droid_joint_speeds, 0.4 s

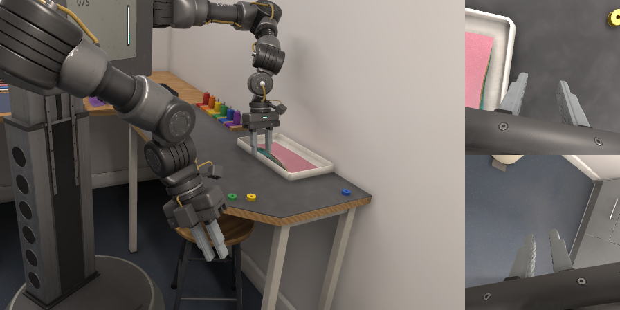R joints 93 24 -123 101 -46 -33 65, 609 -178 90, 52 5 -85, 84 10 53, 21. L joints 91 62 -118 123 -52 -21 115, 433 354 83, 23 -12 -97, -49 -87 -1, 42. Torso joints 742. Base. Camera 918 -718 563, -44 81 -40, 85 52 10

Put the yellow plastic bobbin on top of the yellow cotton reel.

[0.00, 0.00, 0.00, 0.00, 0.00, 0.00, 0.00, 0.81, -0.09, -0.62, 0.03, -0.22, 0.03, -0.01, 0.18, 0.62, -0.001, 0.000, 0.000, 0.000]
